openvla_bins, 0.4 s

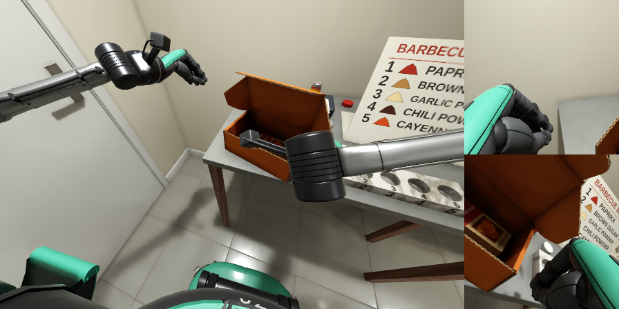R 184 36 369, 24 55 80, 57 -75 34, 0, tips 14 41 124, 21 48 125, 4 49 124, -13 51 122, -27 53 109. L -93 -228 474, 59 24 77, -2 96 -28, 0, tips 15 -43 123, 22 -51 125, 4 -49 124, -12 -51 121, -28 -53 109. Base. Head 14 41. Camera 417, -3 -65 -76

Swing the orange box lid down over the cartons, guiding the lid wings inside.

97 130 149 126 131 127 1 127 121 131 128 132 130 128 129 129 128 128 128 128 128 128 143 123 130 98 124 170 0 126 141 133 129 121 131 128 125 130 128 128 128 128 128 128 128 128 128 128 128
